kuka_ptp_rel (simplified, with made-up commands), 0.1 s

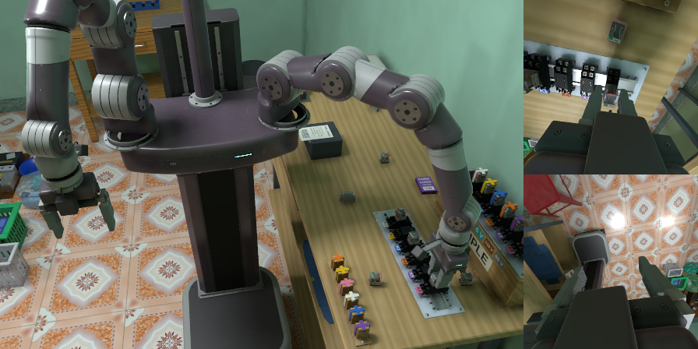R joints 20 -10 41 116 0 34 -20, 306 -278 324, 0 0 -100, 0 -100 0, 94. L joints 45 71 12 72 0 25 46, 387 512 63, 0 0 -100, 100 0 0, 30. Torso joints 856. Base. Camera 985 2 985, -75 10 -65, 16 99 -3

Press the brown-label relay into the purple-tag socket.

L: PTP_REL {A1 0.29, A2 -1.74, A3 -0.08, A4 1.05, A5 0.01, A6 0.84, A7 -0.79}
